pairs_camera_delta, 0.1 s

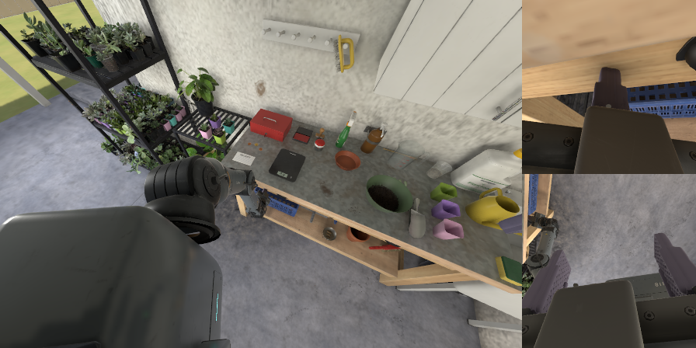R 224 82 111, 0 57 82, 8 82 -57, 94. L 29 101 1139, 24 -52 82, 78 61 16, 0. Base. Camera 1020, 0 -57 -82

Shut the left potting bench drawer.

R: position x=+1 y=-1 z=+0 rotation rx=+0.1 ry=+0.0 rz=+0.0 | L: position x=+6 y=-10 z=+2 rotation rx=+0.4 ry=+0.3 rz=-0.2 | base forward=+0 left=+0 turn_left=+0.0
